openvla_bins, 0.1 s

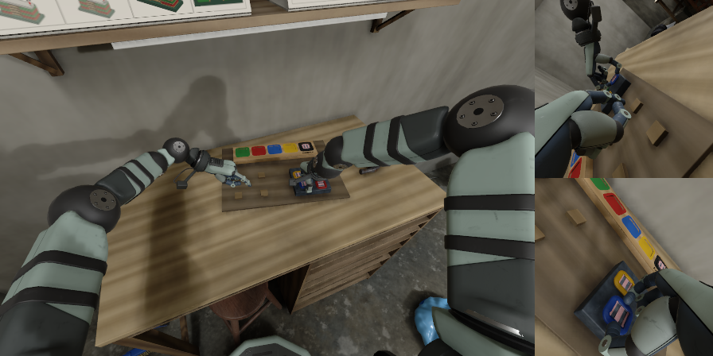R 122 21 715, 1 69 72, -13 -72 69, 17, tips 14 18 91, 14 58 92, 5 38 53, -9 36 47. L -107 23 705, 28 63 73, -96 21 18, 0, tips 27 -65 79, 24 -92 102, 5 -34 54, -8 -32 49. Base. Head -8 48. Camera 589, 0 -67 -75

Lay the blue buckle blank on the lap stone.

128 129 130 128 128 128 7 128 128 128 128 128 128 128 128 128 128 128 128 128 128 128 128 128 128 0 128 128 128 128 128 128 128 128 128 128 128 128 128 128 128 128 128
